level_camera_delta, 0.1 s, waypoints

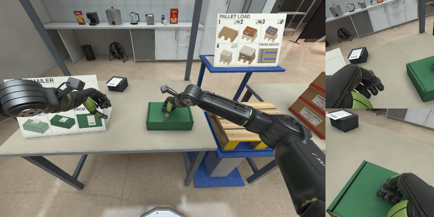R 8 454 448, -42 90 -12, -5 11 99, 57, tips 15 11 125, 21 82 125, 4 83 126, -12 83 121, -26 82 111. L -219 322 336, 37 92 15, 13 11 -99, 42, tips 15 -18 124, 21 -75 125, 4 -75 125, -13 -76 121, -27 -78 110. Base. Head 0 43. Camera 556, 0 68 73, 100 0 0

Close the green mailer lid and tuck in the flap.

R501505501500500501499t500500499i500500500m500500500r498508501l499504498 L500500499500500500499t499501501i499499500m500500500r500500500l500500500 B500500500 E504499
